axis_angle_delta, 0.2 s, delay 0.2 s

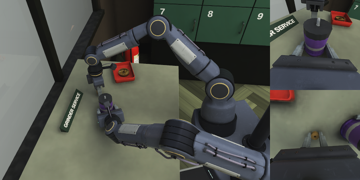R 546 -457 16, 0 0 -100, -12 99 0, 25. L 523 -332 15, 8 -91 -42, -100 -9 0, 68. Base. Camera 540 377 845, -15 -69 -71, -97 22 -1

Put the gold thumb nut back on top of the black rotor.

right position: 0.1 0.1 1.0; rotation: -0.01 -0.01 1.00 9.6; gripper: 0.0
left position: 0.0 0.0 -0.3; rotation: 0.95 -0.28 0.12 0.5; gripper: 5.9
base: 0.0 0.0 0.0
